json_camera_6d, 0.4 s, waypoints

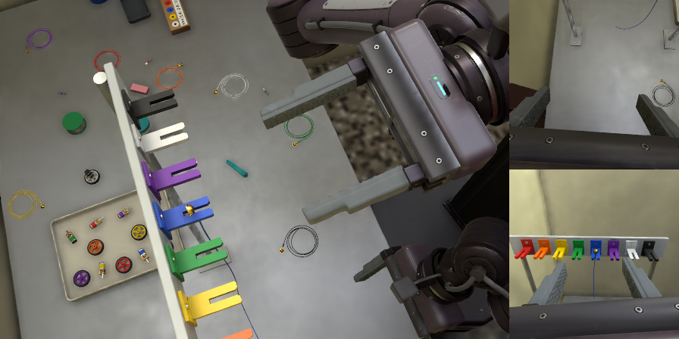R 32 -7 373, -91 41 7, -37 -88 31, 70. L 184 213 751, -43 55 71, -30 -83 46, 110. Camera 1020, -7 -39 -92
{"right": {"position": [0.032, -0.007, 0.373], "rotation": [-0.185, -0.253, -0.950, -0.368, -0.878, 0.305], "gripper": 0.070}, "left": {"position": [0.184, 0.213, 0.751], "rotation": [-0.850, 0.012, -0.527, -0.299, -0.835, 0.463], "gripper": 0.110}}

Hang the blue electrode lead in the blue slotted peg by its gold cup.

{"right": {"position": [0.034, -0.008, 0.373], "rotation": [-0.184, -0.253, -0.950, -0.366, -0.879, 0.305], "gripper": 0.070}, "left": {"position": [0.183, 0.213, 0.751], "rotation": [-0.850, 0.012, -0.527, -0.299, -0.834, 0.463], "gripper": 0.110}}
